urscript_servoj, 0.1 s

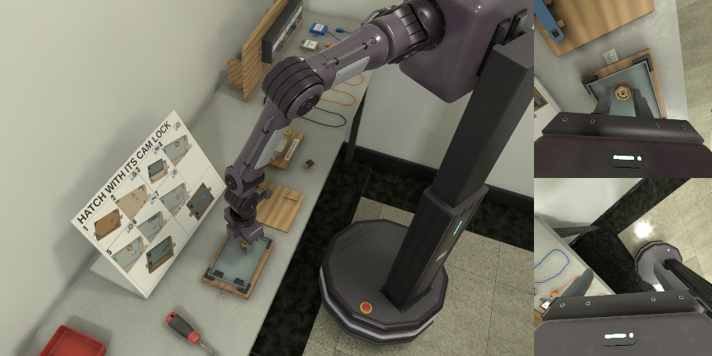R joints 94 81 -117 109 -67 -7 -154, 375 -398 1038, 0 0 -100, -100 0 0, 110. L joints 35 98 -110 87 -15 10 -2, 119 608 903, 0 -1 -100, -100 -7 0, 36. Torso joints 938. Base. Camera -464 971 2025, 51 -38 -78, -60 -80 1
servoj([1.6327, 1.4070, -2.0448, 1.8953, -1.1689, -0.1194, -2.6811]) # right
rq_move(0) # right
servoj([0.6028, 1.7160, -1.9167, 1.5229, -0.2633, 0.1731, -0.0297]) # left
rq_move(171) # left
set_torso([0.938])
set_base([0.000, 0.000, 0.0000])

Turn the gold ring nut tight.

servoj([0.6352, 1.7143, -1.9390, 1.5224, -0.2785, 0.1656, 0.4635]) # left
set_base([0.000, 0.000, -0.0002])
